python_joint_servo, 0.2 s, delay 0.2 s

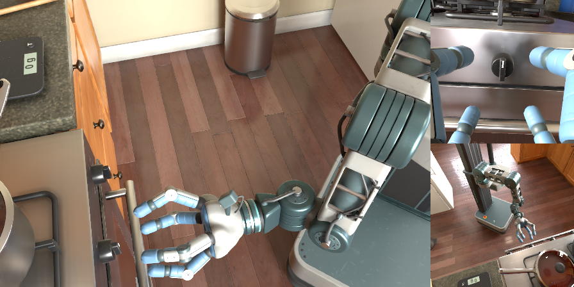R joints 86 -87 81 93 84 -44 -147, 580 -422 833, 71 -71 0, -53 -53 -67, 90, tips 0 -55 157, 54 0 158, 0 54 158, -54 0 157. Torso joints 530. Camera 758 -189 1493, -50 -30 -81, -51 86 0
arm.servo_j([1.503, -1.511, 1.407, 1.629, 1.463, -0.774, -2.561])
arm.gripper.move(0.090)
arm.move_thumb(0.000, -0.055, 0.157)
arm.move_index(0.054, 0.000, 0.158)
arm.move_middle(0.000, 0.054, 0.158)
arm.move_ring(-0.054, 0.000, 0.157)
torso.move(0.530)

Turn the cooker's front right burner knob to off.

arm.servo_j([1.691, -1.769, 1.412, 1.604, 1.462, -0.701, -2.576])
arm.gripper.move(0.095)
arm.move_thumb(0.000, -0.057, 0.157)
arm.move_index(0.056, 0.000, 0.157)
arm.move_middle(0.000, 0.056, 0.158)
arm.move_ring(-0.057, 0.000, 0.157)
